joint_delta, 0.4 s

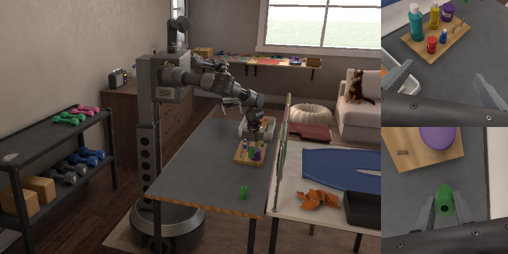R joints 95 33 -122 85 -61 6 61, 566 -317 123, 0 0 -100, 99 -14 0, 31. L joints 69 53 -99 130 -22 -23 74, 434 112 180, 32 -71 -63, -91 -41 0, 107. Torso joints 790. Base. Camera 524 -2008 906, -16 92 -36, 98 18 1

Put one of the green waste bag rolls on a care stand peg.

R503434540577469473635496 L497500500499502499497500 T501 B500500500
